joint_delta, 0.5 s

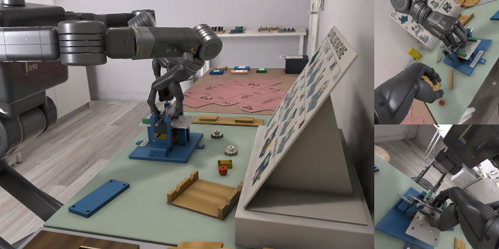R joints 98 1 -98 49 126 -109 -128, 481 -7 96, -4 1 -100, -100 0 4, 37, tips 15 20 125, 24 72 126, 6 72 125, -9 40 63, -21 38 57. L joints 95 62 -87 134 60 -67 53, 423 165 122, 1 0 -100, -91 42 0, 19, tips 16 -30 125, 23 -64 126, 6 -64 126, -10 -40 66, -22 -39 60. Torso joints 204. Base. Camera 805 -881 402, -27 90 -34, 96 27 -5

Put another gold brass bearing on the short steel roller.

R513503512505506486511499t500501500i500501500m500501500r500500503l500501502 L500500500500500500500501t500500500i500500500m500500500r500500500l500500500 B500500500
